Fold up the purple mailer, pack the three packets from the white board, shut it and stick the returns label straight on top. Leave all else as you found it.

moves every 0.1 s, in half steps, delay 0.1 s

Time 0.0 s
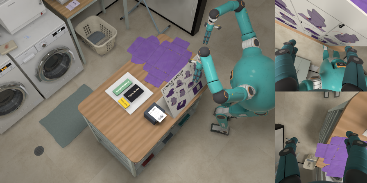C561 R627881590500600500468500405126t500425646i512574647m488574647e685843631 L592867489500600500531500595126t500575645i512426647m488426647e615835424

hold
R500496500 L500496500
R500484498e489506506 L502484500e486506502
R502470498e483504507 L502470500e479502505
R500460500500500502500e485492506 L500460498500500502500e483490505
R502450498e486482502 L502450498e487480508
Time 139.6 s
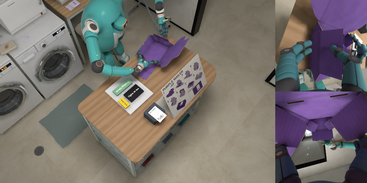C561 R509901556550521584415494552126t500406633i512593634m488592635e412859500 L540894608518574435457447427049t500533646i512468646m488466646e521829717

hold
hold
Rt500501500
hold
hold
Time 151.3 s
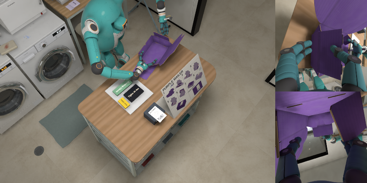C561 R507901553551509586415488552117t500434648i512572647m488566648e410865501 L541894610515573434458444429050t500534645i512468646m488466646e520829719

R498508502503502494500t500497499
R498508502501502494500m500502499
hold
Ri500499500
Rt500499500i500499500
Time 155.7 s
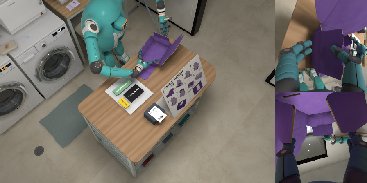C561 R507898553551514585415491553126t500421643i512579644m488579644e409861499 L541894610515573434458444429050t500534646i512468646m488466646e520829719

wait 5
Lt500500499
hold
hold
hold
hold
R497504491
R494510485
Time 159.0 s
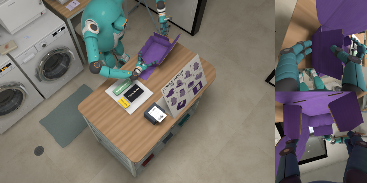C561 R505898548551515585415491552126t500428647i512575645m488572647e407860499 L541894610515573434458444429050t500534646i512468646m488466646e520829719

R488498476495500507500t500500497i500490500m500494498
R488500476493500507500t500504497i500490499m500494498
R487498478493500505500t500508498m500492498
R487500478495498505500t500509499i500490499m500490499 Lt500499500
R489504480495498505500t500508500i500496500m500496500
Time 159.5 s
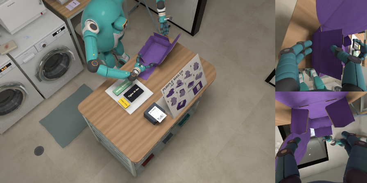C561 R502897542550523584416489553109t500435646i512561647m488562647e405854498 L541894610515573434458444429050t500534646i512468646m488466646e520829719

Rt500507500i500495500m500495500
Rt500504501i500496501m500496501
Rt500511502i500486501m500485501 Lt500501500
R500500500t500501500i500498500m500498500 L500500500
Rt500501499
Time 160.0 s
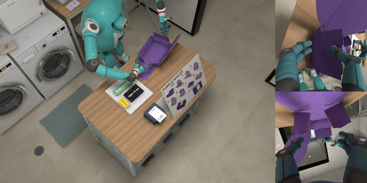C561 R500897540549526583416489553090t500445647i512553647m488552647e404852498 L541894610515573434458444429049t500534646i512468646m488466646e520829719

R498504498 L498500500
R495512495498500502500 L496500501
R493520495496500501500 L495500503
R495524495
R500524502
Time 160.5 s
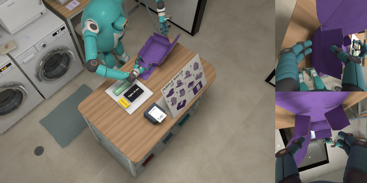C561 R499900539549527583416489553090t500446646i512553647m488553647e404853498 L540894610515573434458444429050t500534646i512468646m488466646e519829719

R507518509
R510510516
R509504518
R509500518
R510500516
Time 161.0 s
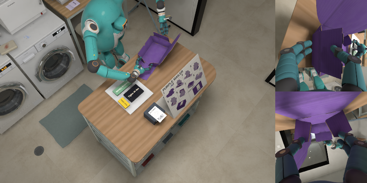C561 R501904542549528583416489553090t500446646i512553647m488553647e405856498 L540894610515573434458444429050t500534646i512468646m488466646e519829719

R510500516
R508500515
R508500515
R510502516
R510502516
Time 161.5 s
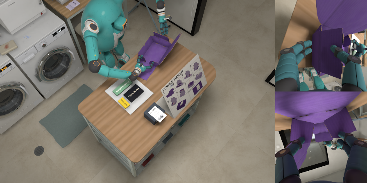C561 R503904546549528583416489553090t500446646i512553647m488553647e407856498 L540894610515573434458444429050t500534646i512468646m488466646e519829719

R508500515
R506500513
hold
Lt500500499
hold
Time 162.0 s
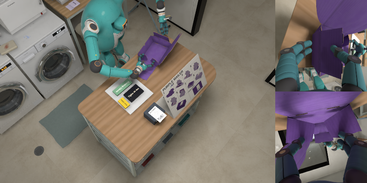C561 R505904549549528583416489553090t500446646i512553647m488553647e409857499 L540894610515573434458444429050t500534646i512468646m488466646e519829719

hold
Lt500500501
Lt500500501
L496500499
L494500501
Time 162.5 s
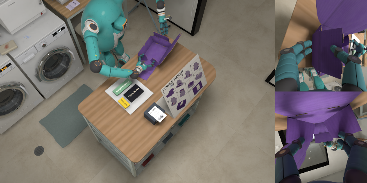C561 R505904549549528583416489553090t500446646i512553647m488553647e409857499 L540894610515573434458444429050t500534646i512468646m488466646e519829719

hold
Lt500501500
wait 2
R495498491t500493500i500507500m500507500
R491494482t500485500i500515500m500516500
R493488483t500477498i500522498m500523498
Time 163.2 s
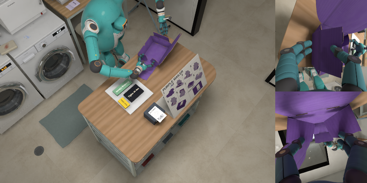C561 R505904549549528583416489553092t500445646i512554647m488554647e409857499 L539894610515573434458444429050t500534646i512468646m488466646e519829720

R495484491t500481498i500518498
R497478495t500490499
R498476500t500497499
R501478504502498498500
R503482507
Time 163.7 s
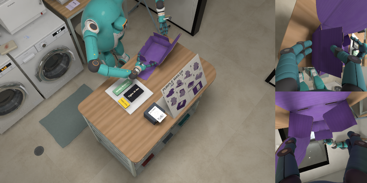C561 R503899546549528583416489553126t500422644i512577645m488576645e406853498 L539894610515573434458444429050t500534646i512468646m488466646e519829720

R506490511503500496500
R508498513505500495500
R508504515507500493500
R508502515507500493500
R506502513505502495500
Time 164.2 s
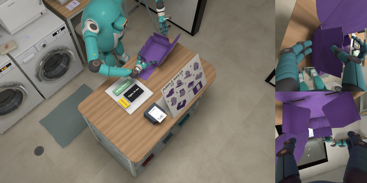C561 R505896549549522584415491552126t500422644i512577645m488576645e407856498 L539894610515573434458444429050t500534646i512468646m488466646e519829720

R506502513505502495500
R504506511
R503510505e508504501
R502508502e506500501
R500508500e504502503
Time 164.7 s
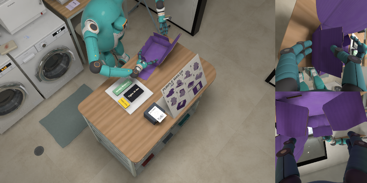C561 R506898552550518585415492552126t500422644i512577645m488576645e409859499 L539894610515573434458444429050t500534646i512468646m488466646e519829720

Re502502502
hold
R500502502
hold
hold
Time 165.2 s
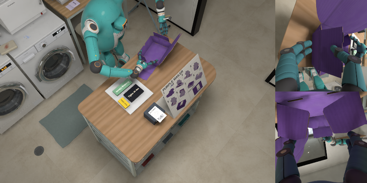C561 R506899552550518585415492552126t500422644i512577645m488576645e409859499 L539894610515573434458444429050t500534646i512468646m488466646e519829719

hold
R498508500t500512502i500490502m500493502
R498516498t500516502i500487502m500490502
R500514498t500515501i500489501m500490501
R500510500t500510500i500488500m500487500
R500510500t500506500i500489500m500489500
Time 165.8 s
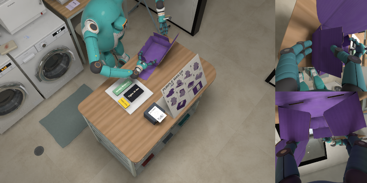C561 R506900552550518585415492552114t500436646i512566647m488568647e409860500 L539894610515573434458444429050t500534646i512468646m488466646e519829719

R500510498502500502500t500504500i500488500m500488500
R500510498t500504500i500488500m500488500
R500510498t500504500i500488500m500488500
R500512498t500506500i500488500m500488500
Rt500507500i500489500m500490500
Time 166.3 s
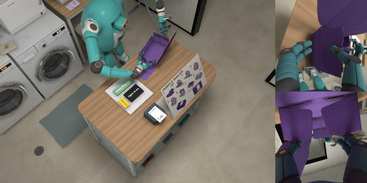C561 R506901552550517585415492552089t500444646i512551646m488550647e409861500 L539894610515573434458444429050t500534646i512468646m488466646e519829719

Rt500508500i500495500m500495500
R498510500502500502500t500508500i500495500m500496500
Rt500508500
R500508500500500502500t500507500i500490499m500490499
R500508500500500502500t500519497i500482497m500482497
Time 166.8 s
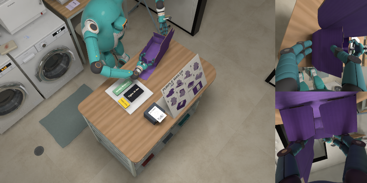C561 R506902552550517585415491552068t500456646i512541646m488541647e410861500 L539894610515573434458444429050t500534646i512468646m488466646e519829719

R500508500t500524495i500479497m500480497
Rt500518497i500489499m500490499
Rt500503500i500501501m500502501
R500506498500500502500t500492502i500507502m500509502
Rt500489502i500508501m500510501
